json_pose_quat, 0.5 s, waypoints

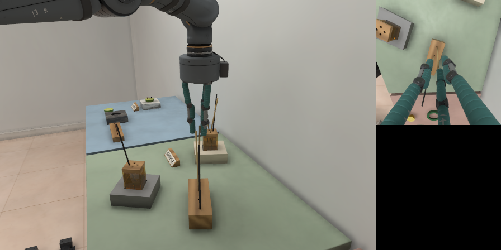R 666 300 221, 0 3 -100, 75 66 2, 24. Camera 418 -362 505, 29 89 -36, 95 -32 -3
{"arm": {"position": [0.666, 0.300, 0.221], "rotation": [0.004, -0.411, -0.912, -0.014], "gripper": 0.024}}

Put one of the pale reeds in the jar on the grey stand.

{"arm": {"position": [0.666, 0.300, 0.222], "rotation": [0.004, -0.411, -0.912, -0.015], "gripper": 0.009}}
